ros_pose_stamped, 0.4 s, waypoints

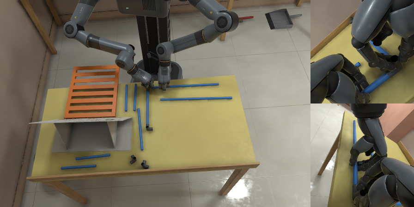R 428 75 814, 1 2 -100, 22 98 2, 7, tips 16 35 123, 25 59 124, 6 58 124, -14 42 56. L 411 162 798, 0 0 -100, -98 -18 0, 6, tips 16 -35 123, 24 -57 124, 6 -57 124, -14 -43 57. Base. Camera 1231 369 2051, -48 -15 -86, -20 98 -6
right_pose: {position: {x: 0.4280, y: 0.0752, z: 0.8139}, orientation: {x: 0.109, y: 0.994, z: 0.012, w: 0.002}}
right_gripper: {position: 0.0072}
right_thumb: {thumb_x: 0.0163, thumb_y: 0.0347, thumb_z: 0.1228}
right_index: {index_x: 0.0246, index_y: 0.0592, index_z: 0.1239}
right_middle: {middle_x: 0.0056, middle_y: 0.0575, middle_z: 0.1240}
right_ring: {ring_x: -0.0135, ring_y: 0.0425, ring_z: 0.0565}
left_pose: {position: {x: 0.4106, y: 0.1618, z: 0.7977}, orientation: {x: 0.768, y: -0.640, z: 0.003, w: 0.000}}
left_gripper: {position: 0.0059}
left_thumb: {thumb_x: 0.0162, thumb_y: -0.0347, thumb_z: 0.1230}
left_index: {index_x: 0.0244, index_y: -0.0573, index_z: 0.1244}
left_middle: {middle_x: 0.0056, middle_y: -0.0568, middle_z: 0.1243}
left_ring: {ring_x: -0.0136, ring_y: -0.0429, ring_z: 0.0567}
base: {forward: 0.0000, left: 0.0000, turn_left: 0.000}

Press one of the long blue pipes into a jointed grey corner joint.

right_pose: {position: {x: 0.4269, y: 0.0773, z: 0.8090}, orientation: {x: 0.109, y: 0.994, z: 0.009, w: 0.000}}
right_gripper: {position: 0.0000}
right_thumb: {thumb_x: 0.0196, thumb_y: 0.0627, thumb_z: 0.1102}
right_index: {index_x: 0.0237, index_y: 0.0450, index_z: 0.1183}
right_middle: {middle_x: 0.0056, middle_y: 0.0437, middle_z: 0.1182}
right_ring: {ring_x: -0.0134, ring_y: 0.0425, ring_z: 0.0564}
left_pose: {position: {x: 0.4131, y: 0.1532, z: 0.7975}, orientation: {x: 0.768, y: -0.641, z: 0.004, w: 0.001}}
left_gripper: {position: 0.0000}
left_thumb: {thumb_x: 0.0204, thumb_y: -0.0631, thumb_z: 0.1101}
left_index: {index_x: 0.0235, index_y: -0.0425, index_z: 0.1184}
left_middle: {middle_x: 0.0056, middle_y: -0.0429, middle_z: 0.1173}
left_ring: {ring_x: -0.0135, ring_y: -0.0430, ring_z: 0.0568}
base: {forward: 0.0001, left: 0.0000, turn_left: 0.000}
